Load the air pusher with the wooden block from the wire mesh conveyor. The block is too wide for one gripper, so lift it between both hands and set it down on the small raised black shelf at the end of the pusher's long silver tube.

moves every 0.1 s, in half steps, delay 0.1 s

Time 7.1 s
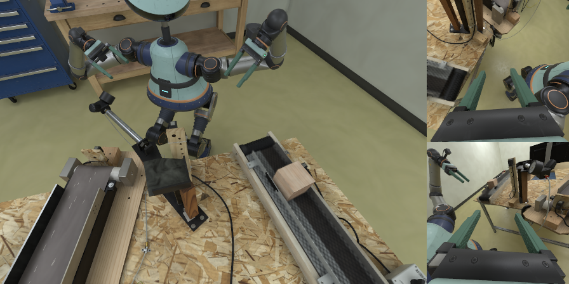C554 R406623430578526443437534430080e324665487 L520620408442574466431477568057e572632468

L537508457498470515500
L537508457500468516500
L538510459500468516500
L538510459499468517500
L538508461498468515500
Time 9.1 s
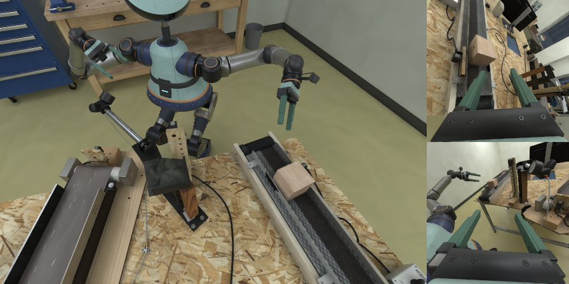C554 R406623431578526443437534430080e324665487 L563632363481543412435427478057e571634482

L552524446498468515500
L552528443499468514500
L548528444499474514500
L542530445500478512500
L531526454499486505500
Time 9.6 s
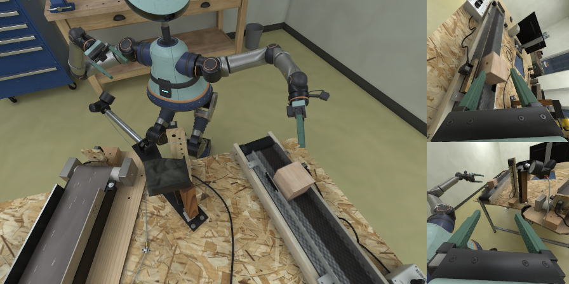C554 R406623430578526443437534430080e324665487 L577639347499541409456418463057e571628473

L520522463
L513518471
L506512483
L502506492
hold
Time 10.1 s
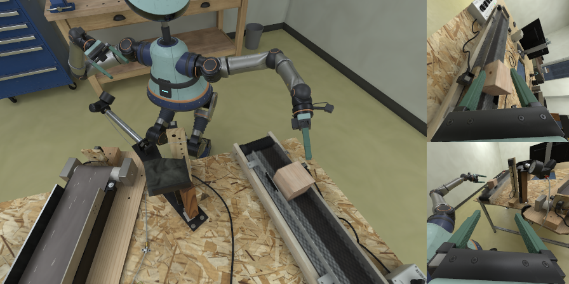C554 R406623431578526443437534430080e324665487 L581644339502541409458417462057e572629464

hold
hold
L501504490
L502510480
L501518471501500502500
L500524465
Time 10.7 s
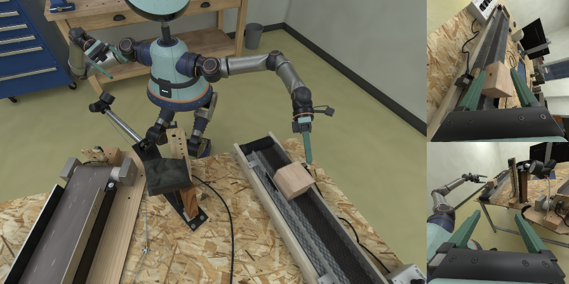C554 R406623431578526443437534430080e324665487 L582646336502541409458417462057e572630462

L498528462499498503500
L497528464
L496522474
L494518482
L491510489
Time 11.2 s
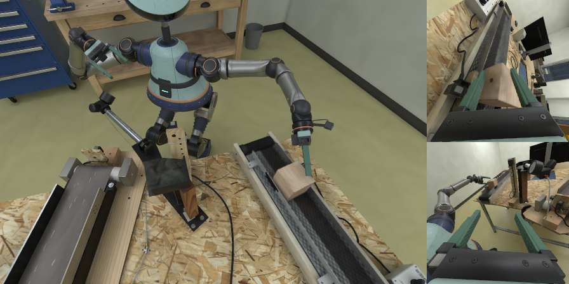C554 R406623431578526443437534430080e324665487 L581653327502541409460417462057e571634452

L489508493
L485504495
L483504494499500503500
L483504494500502504500
L483502494499504503500
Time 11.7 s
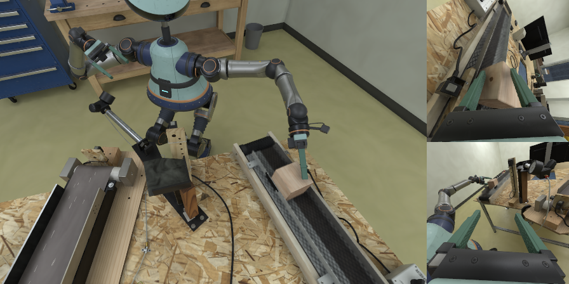C554 R406623431578526443437533430080e324665487 L578654325502541409461416462057e571634451

L480500493499504498500
L478496494500506493500
L474490492502508485500e499508491
L472488491503508477500e498506489
L467484492503510473500e498504489
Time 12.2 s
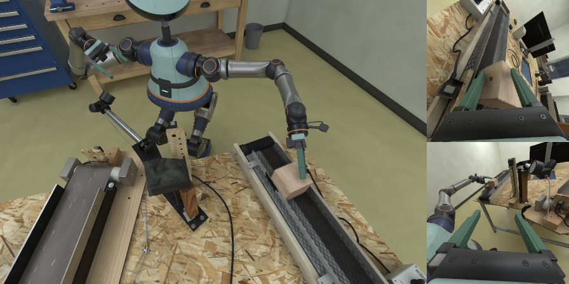C554 R406623431578526443437533430080e324665487 L576652325506542409448424461058e571634450

L464486491505512469500
L461488489506512471500
L461492489508512470500
L461496489508512470500
L460498487509512472500
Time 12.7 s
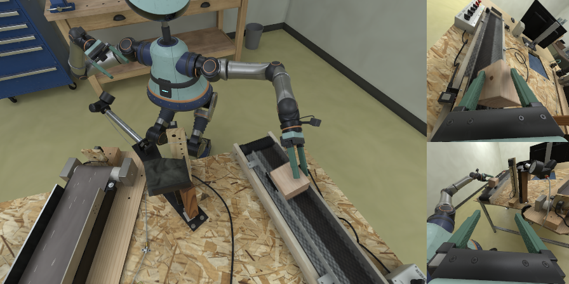C554 R406623431578526443437533430080e324665487 L571647324515544411424448461058e570635446

L458500488510512473500
L458504488511512472500
L460508487511512472500
L460512487512512474500
L460514487512512474500
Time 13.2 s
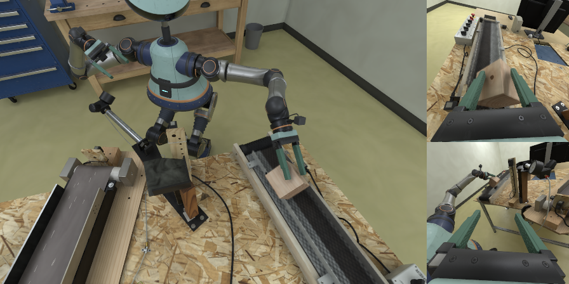C554 R406623431578526443437533430080e324665487 L565643322524545414410478464058e568641438

L460516487512512474500
L461520486514510473500
L463522485515508475500
L464526486515508475500
L466528485513508476500
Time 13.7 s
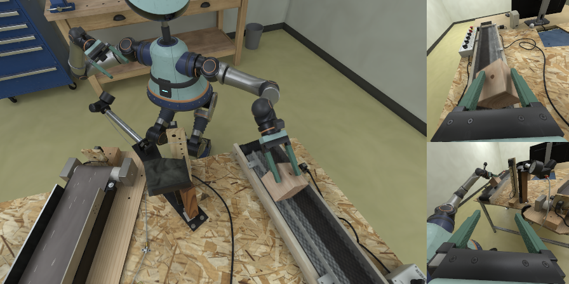C554 R406623431578526443437533430080e324665487 L558642320533543416406509468058e563649429

L467530487514506473500
L470532488515504475500
L472532489514504477500
L479532492515504482500
L484532493513502487500
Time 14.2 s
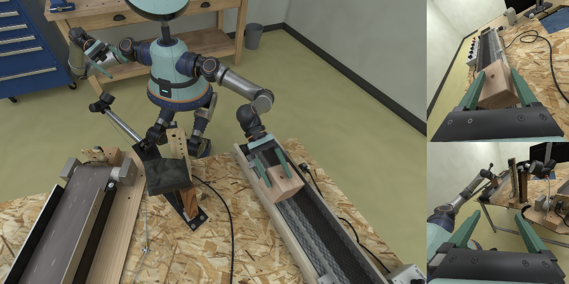C554 R406623431578526443437533430080e324665487 L551643317541539417411537473058e558653422

L490530494511502491500
hold
L499526498
L500526500508498505500
L502526499
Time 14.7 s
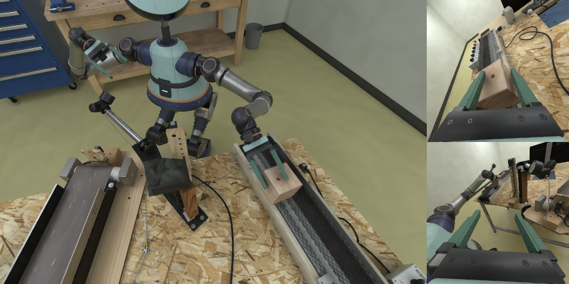C554 R406623431578526443437534430080e324665487 L549643316543537418413543475058e557654420

hold
hold
L498526501505498504500
L496526500504496500500
L493528500511500491500
L488532500515504482500
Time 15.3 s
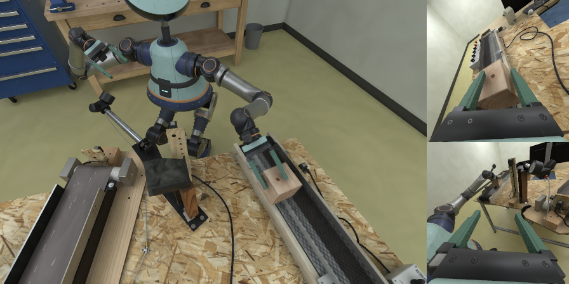C554 R406623431578526443437533430080e324665487 L549644316544536418415545474058e557654420

L488534500516504479500
L489534497516504476500
L491534496518504475500
L492534498516504476500
L495534499513504476500
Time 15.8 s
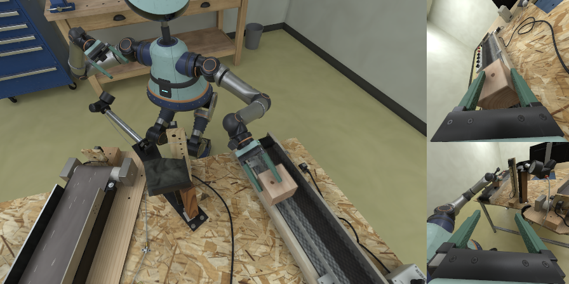C554 R406623431578526443437534430080e324665487 L545647315548531418429569485058e555656418

L496532498513504476500e503488501
L499532498513502478500e504472500
L502530499512500481500e504468500
L504530500512500481500e504466500
L506530499510500482500e504464500
